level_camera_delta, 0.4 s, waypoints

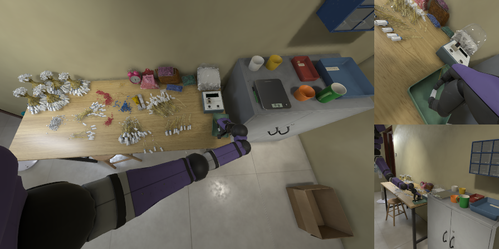R 216 793 276, 3 100 -9, -26 10 96, 5, tips 15 28 121, 16 64 122, 7 32 78, -9 29 70, -16 30 60. Base. Camera 813, 0 93 36, 100 0 0

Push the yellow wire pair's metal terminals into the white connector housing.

R499501500499500500502t500500500i499505501m500500498r500500496l500501501 B500500500
